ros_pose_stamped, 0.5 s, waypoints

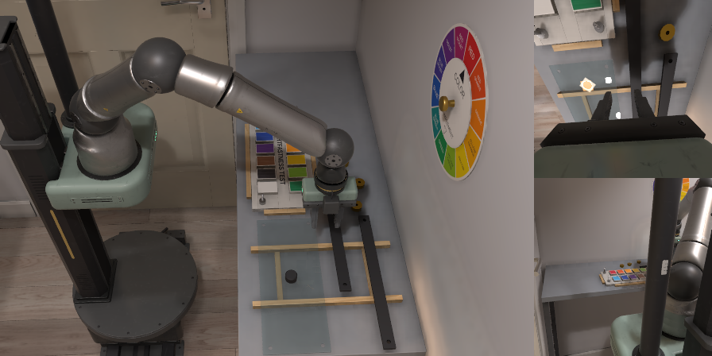R 565 -270 79, 0 -5 -100, 100 0 0, 40. Base. Camera 406 -1027 1103, 3 66 -75, 100 -4 0
pose: {position: {x: 0.5653, y: -0.2698, z: 0.0786}, orientation: {x: 0.706, y: 0.708, z: -0.020, w: 0.018}}
gripper: {position: 0.0399}
base: {forward: 0.0000, left: 0.0000, turn_left: 0.000}

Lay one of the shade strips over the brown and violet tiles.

pose: {position: {x: 0.5957, y: -0.3065, z: 0.0526}, orientation: {x: 0.706, y: 0.707, z: -0.024, w: 0.026}}
base: {forward: 0.0000, left: 0.0001, turn_left: 0.000}
